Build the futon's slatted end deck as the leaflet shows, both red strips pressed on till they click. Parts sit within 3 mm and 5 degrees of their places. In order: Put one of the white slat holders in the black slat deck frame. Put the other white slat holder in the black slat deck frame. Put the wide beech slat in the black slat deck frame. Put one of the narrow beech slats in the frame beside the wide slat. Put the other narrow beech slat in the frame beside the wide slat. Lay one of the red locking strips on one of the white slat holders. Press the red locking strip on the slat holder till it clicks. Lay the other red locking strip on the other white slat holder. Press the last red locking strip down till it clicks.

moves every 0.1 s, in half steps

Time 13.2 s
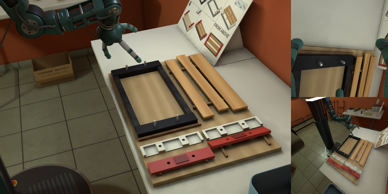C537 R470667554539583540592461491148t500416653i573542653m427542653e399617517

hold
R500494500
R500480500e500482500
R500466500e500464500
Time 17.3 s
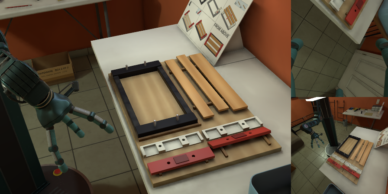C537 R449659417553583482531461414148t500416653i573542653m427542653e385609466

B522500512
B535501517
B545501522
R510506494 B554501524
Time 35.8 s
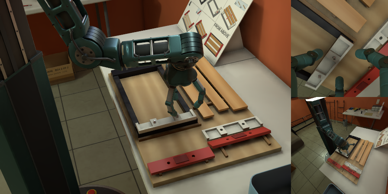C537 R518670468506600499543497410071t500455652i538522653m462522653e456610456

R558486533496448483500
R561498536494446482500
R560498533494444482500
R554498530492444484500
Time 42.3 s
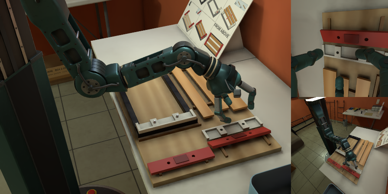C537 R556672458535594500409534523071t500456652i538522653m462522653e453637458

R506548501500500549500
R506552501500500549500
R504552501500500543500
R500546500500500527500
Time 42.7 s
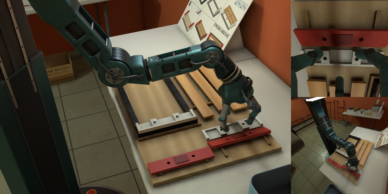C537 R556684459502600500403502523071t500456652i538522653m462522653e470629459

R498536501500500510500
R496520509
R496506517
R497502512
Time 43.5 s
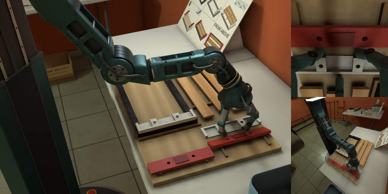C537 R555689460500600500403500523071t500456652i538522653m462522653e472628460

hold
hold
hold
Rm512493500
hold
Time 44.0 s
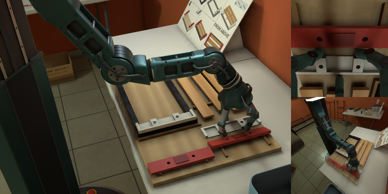C537 R555689460500600500403500523069t500456652i538522653m465520653e472628460

hold
Rm505497500
Rm506496499
Rm509495498
Rm510494497
Rm511494496
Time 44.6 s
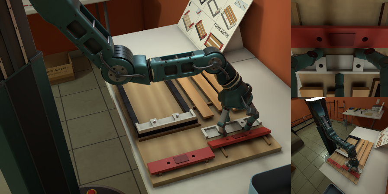C537 R555689460500600500403500523063t500455653i538522653m474515653e472628460

Rm512493495
Rt500501500m513493494
hold
hold
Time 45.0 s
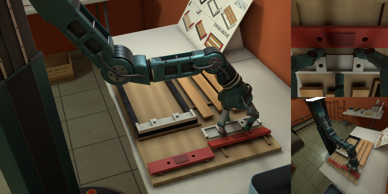C537 R555689460500600500403500523063t500455653i538522653m474515652e472628460

R500484500
R500466500
R500448500
R498438500
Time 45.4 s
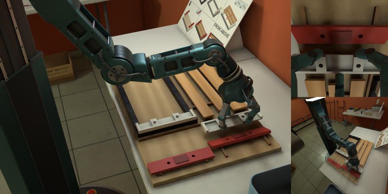C537 R555681460500600500403501523063t500455653i538522653m474515652e472628460

R500438500
R500450500
R500470500
hold
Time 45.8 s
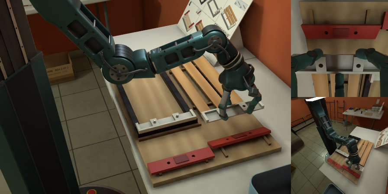C537 R555672460500600500403500523063t500455653i538522653m474515652e473628460

hold
hold
R487500517
R470500538
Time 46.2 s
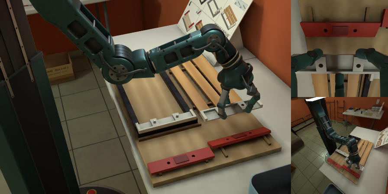C537 R553672463500600500403500523063t500455653i538522653m474515652e472628460

R453500556
R442500568
R436500577
R433500580
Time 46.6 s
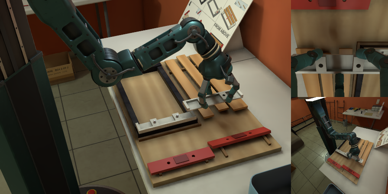C537 R540672477501600500403501523063t500455653i538522653m474515652e463633465

R435500581
R435500581
R433500580
R433500580
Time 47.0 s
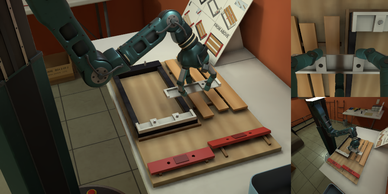C537 R526672494501600499403501523063t500455653i538522653m474515652e454635469

R433500580
R433500580
R433502580
R434500583
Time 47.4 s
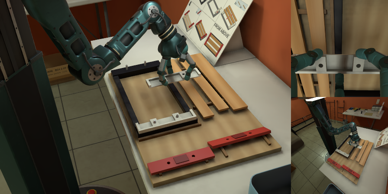C537 R511673512501600500403501523063t500455653i538522653m474515652e448636473

R435500581
R435500581
R433500580
R433500580
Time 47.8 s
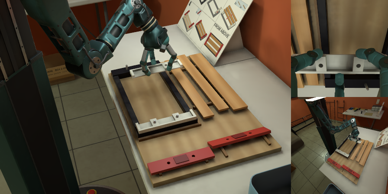C537 R496673529501600500403501523063t500455653i538522653m474515652e444635480

R433500580
R435500581
R438502575
R445506565
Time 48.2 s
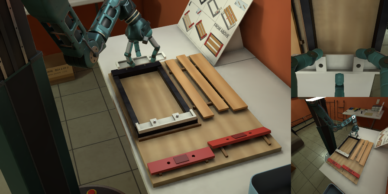C537 R482673545501600500403501523063t500455653i538522653m474515652e442633489

R462514546
R477520527
R489514512
R497504503
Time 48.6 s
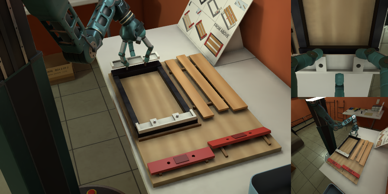C537 R478676550500600500403501523063t500455653i538522653m474515652e440631493

hold
hold
hold
R502502499498498500500
R505506497496498499500
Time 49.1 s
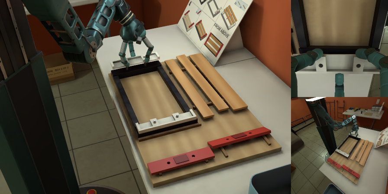C537 R478677550501600499402501522063t500455653i538522653m474515652e440631493

R502508499
R500508500
R500510500
R500514498
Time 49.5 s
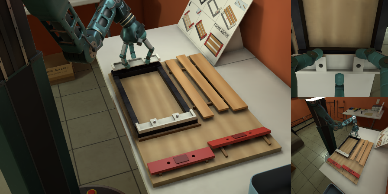C537 R478679550501600498402501522063t500455653i538522653m474515652e440631493

R500516498
R500516500
R500516500
R500516500
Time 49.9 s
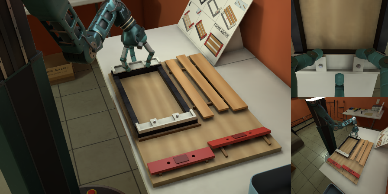C537 R478682550501600498402501522063t500455653i538522653m474515652e440631493

R500510500
hold
hold
Rm485508500
Rt500502500m486508500
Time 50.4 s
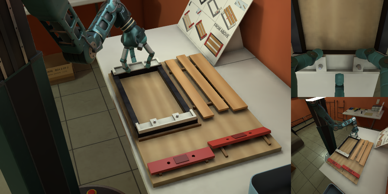C537 R478683550501600498402501522064t500455653i538522653m472516652e440631493

Rt500502500m485508500
hold
Rt500502499m499500500
Rm503498500
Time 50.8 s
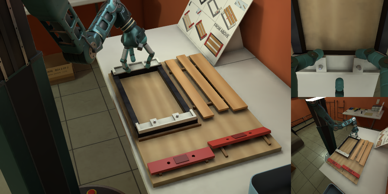C537 R478683550501600498402501522073t500456652i538522653m459524652e440631493

Rt500501499
hold
Rt500500501
hold
Rt500500501
R500500500
hold
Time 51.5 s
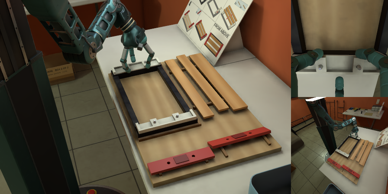C537 R478683550501600498402501522071t500455653i538522653m462522652e440631493

R501500496
R501496494t500499500i501500500m499500500
R501472494t500498500i502501500m499501500
R504446493500500498500t500494500i506504500m494503500
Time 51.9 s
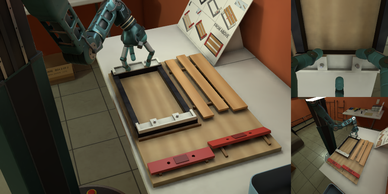C537 R479679549501600498402501522074t500454653i539522653m461522652e440632492

R520434476504500493500t500493500i507504500m493504500
R540440454507502487500
R556462433510502484500
R566486424513502481500
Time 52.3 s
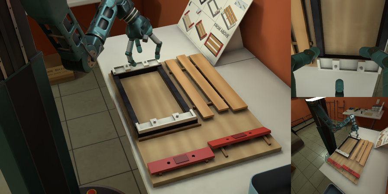C537 R488669539510599505403509523087t500448653i545526653m455526652e440634485

R570498418514504479500
R569502420514504479500
R569502420513504481500
R571500421511504482500
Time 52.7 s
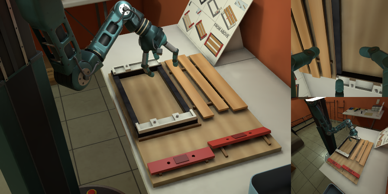C537 R504669522525596515406520528087t500448653i545526653m455526652e437639470

R571500421506504483500
R571502423504504484500
R571502423501504486500
R571500423501504488500
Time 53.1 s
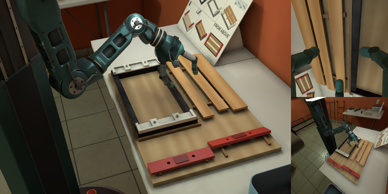C537 R520669506535592517409528531087t500448653i545526653m455526652e435640462

R569500422499504489500
R571500423496506491500
R571500423494506490500
R571500423494506492500
